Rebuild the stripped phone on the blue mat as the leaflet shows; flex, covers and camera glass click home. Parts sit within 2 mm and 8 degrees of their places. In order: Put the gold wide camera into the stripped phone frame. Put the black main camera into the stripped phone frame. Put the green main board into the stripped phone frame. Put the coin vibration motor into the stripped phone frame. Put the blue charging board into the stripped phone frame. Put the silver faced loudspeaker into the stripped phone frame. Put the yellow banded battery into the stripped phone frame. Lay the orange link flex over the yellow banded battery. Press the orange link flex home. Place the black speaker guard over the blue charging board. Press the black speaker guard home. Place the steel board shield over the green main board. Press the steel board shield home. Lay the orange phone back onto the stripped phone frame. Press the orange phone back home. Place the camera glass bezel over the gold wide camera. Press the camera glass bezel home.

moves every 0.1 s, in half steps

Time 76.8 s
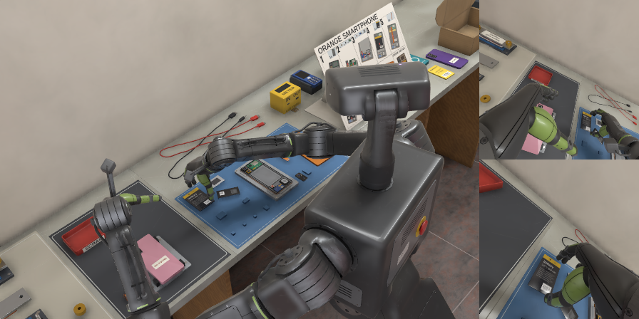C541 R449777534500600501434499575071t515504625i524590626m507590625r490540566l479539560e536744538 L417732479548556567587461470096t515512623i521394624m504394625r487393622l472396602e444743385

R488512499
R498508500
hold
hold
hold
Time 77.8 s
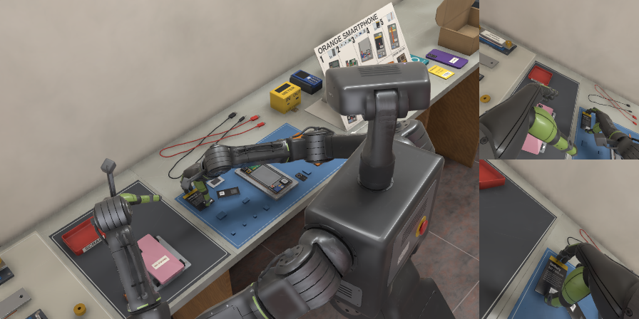C541 R445782533500600502434499575071t515504625i524590626m507590625r490540566l479539560e535746536 L418732479548556567587461470096t515512623i521394624m504394625r487393622l472396602e444743385

R504506502
hold
hold
Rt500506500i500495500m499494500
Rt500512500i500489500m499488500
Ri500489500
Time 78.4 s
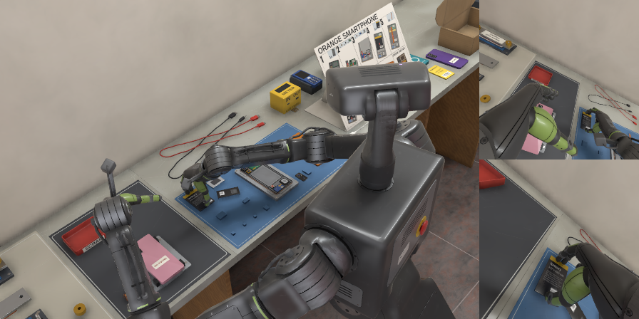C541 R445783533499600502434498575065t515507624i524585626m506588626r490540566l479539560e536746536 L418732479548556567587461470096t515512623i521394624m504394625r487393622l472396602e444743385

R504504500t500502500i500502500m500499500
Rt500507500i499500500m500497499r500500498l500501498
Rt501513500i499497500m500494499r500500497l501500497
Rt501514500
Rr500500497l501501497
Rr500500497l501501497
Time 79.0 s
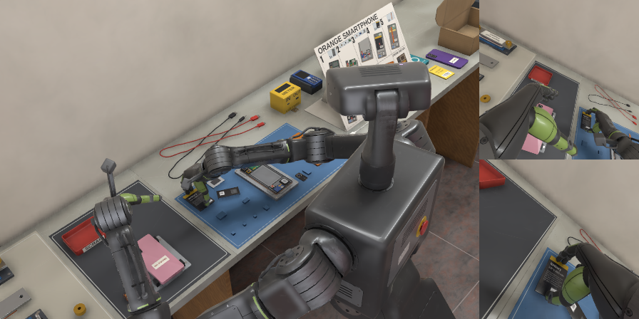C541 R445783533499600502434498575065t515508625i523586626m506589625r490540563l479539557e535746536 L418732479548556567587461470096t515512623i521394624m504394625r487393622l472396602e444743385

R504498502
R504494502r500500497l500500498
R502488502502500500500
R502480500r500501497l500500498
R504478498e495486507
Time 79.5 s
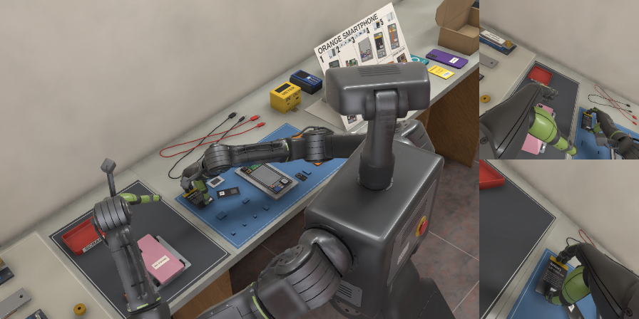C541 R445781533500600502434498575064t515508625i523586626m506589625r490540559l479540553e535745536 L418732479548556567587461470096t515512623i521394624m504394625r487393622l472396602e444743385

R504480500
Rr500501498l500501499
R502494500
R502496500
Rr499501499l500501499
R504496500
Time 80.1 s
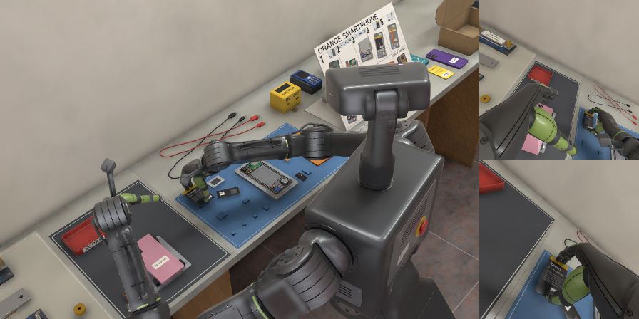C541 R445778533500600502434498575064t515508625i523586626m506589625r490542556l478541551e535743537 L418732479548556567587461470096t515512623i521394624m504394625r487393622l472396602e444743385

R512488503
R525482510
R542480516
R556484523
R573486527
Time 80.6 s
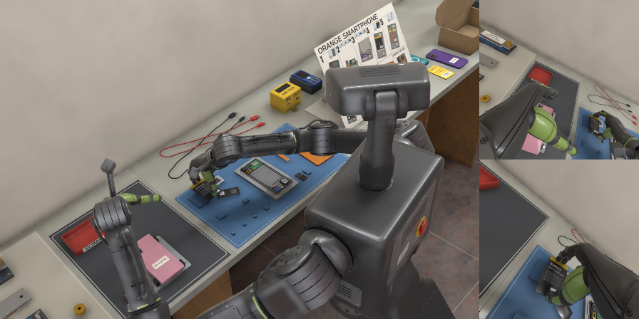C541 R453775536499600502434498575064t515508625i523586626m506589625r490542556l478542551e541744542 L418732479548556567587461470096t515512623i521394624m504394625r487393622l472396602e444743385

R585490532
R592494536
R596498535e592496538
R594500536498500500500e595490533
R592504536e597488527
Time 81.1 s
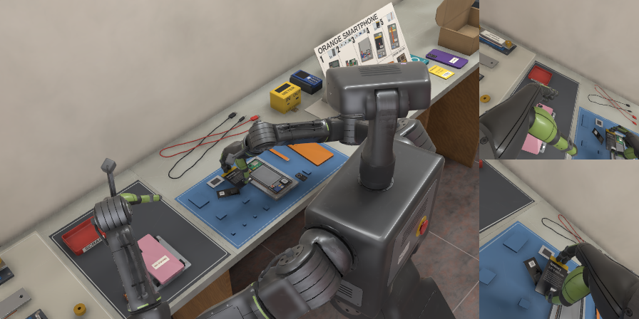C541 R478774545499600502434498575064t515508625i523586626m506589625r490542556l478542551e565744552 L418732479548556567587461470096t515512623i521394624m504394625r487393622l472396602e445743385

R583508533
R573510527
R558512521
R543516514
R525514508
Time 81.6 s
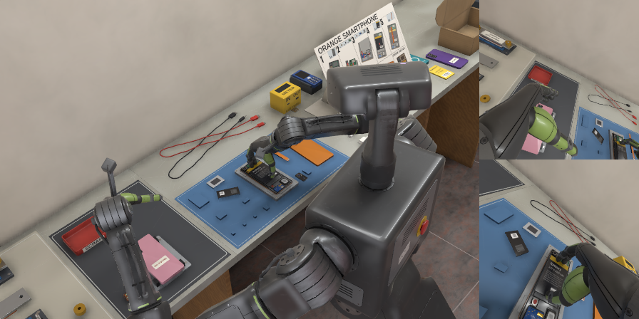C541 R495777552499600501434499575064t515508625i523586626m506589625r490542556l478542551e586741555 L418732479548556567587461470096t515512623i521394624m504394625r487393622l472396602e444743385

R512510503
R504504500
R502500500
hold
hold
R500502500
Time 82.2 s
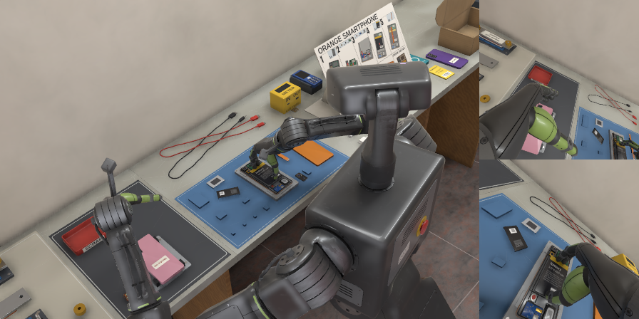C541 R497779553499600501434499575064t515508625i523586626m506589625r490542556l478542551e588741555 L418732479548556567587461470096t515512623i521394624m504394625r487393622l472396602e444743386

R500506500
R500506498
R502504498500498500500
hold
hold
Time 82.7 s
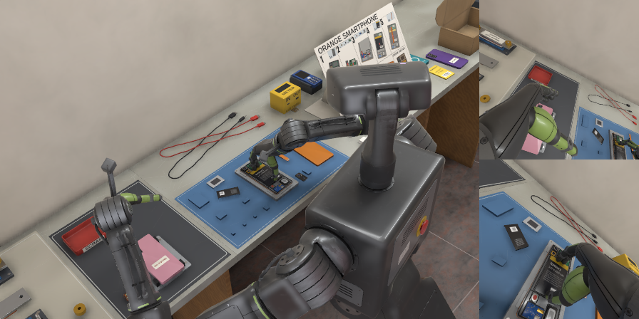C541 R497781553499600501434499575064t515508625i523586626m506589625r490542556l478542551e588741554 L418732479548556567587461470096t515512623i521394624m504394625r487393622l472396602e444743386

hold
R502502498
R502506498
R504510498
R504512496
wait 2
